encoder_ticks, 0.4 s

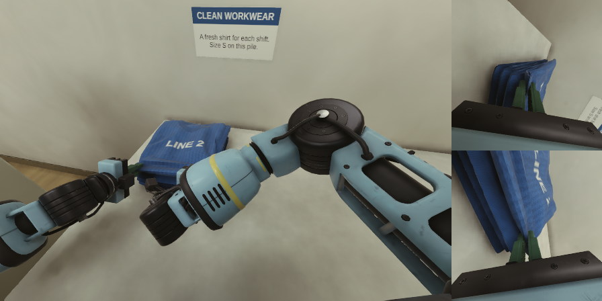R joints 123 -7 -115 99 41 -101 38, 526 38 86, 84 -25 -49, 47 -13 87, 7. L joints 74 60 -60 122 -161 50 -32, 581 243 82, 84 -22 -50, 48 -14 87, 7. Torso joints 379. Base. Head -6 43. Camera 207 -8 487, 73 -7 -68, -10 -99 0
3451,1970,738,3180,2512,893,2480,7,2887,2736,1365,3440,219,2620,1682,7,379,0,0,2048,1982,2538

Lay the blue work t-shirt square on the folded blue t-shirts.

3448,1970,739,3192,2514,883,2487,4,2879,2740,1366,3452,212,2626,1688,5,379,0,0,2048,1984,2538
